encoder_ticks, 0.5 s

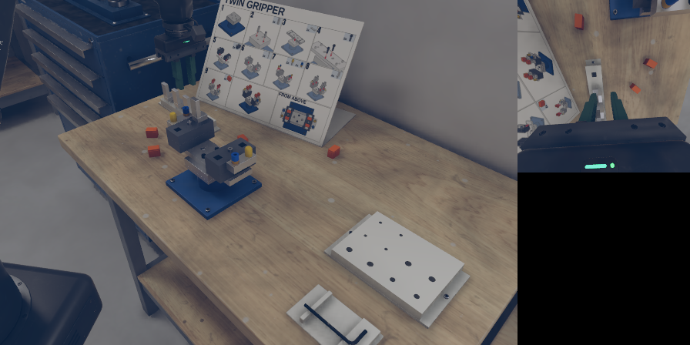R joints 4 59 54 0 68 124, 711 -107 932, -1 0 -100, -79 61 0, 25. Torso joints 494. Base. Camera -166 -437 1386, 77 13 -63, 16 -99 -1
2089,2717,2658,2046,2820,3458,25,494,0,0,2048

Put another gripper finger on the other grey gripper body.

2076,2776,2598,2048,2816,3465,25,494,0,0,2048
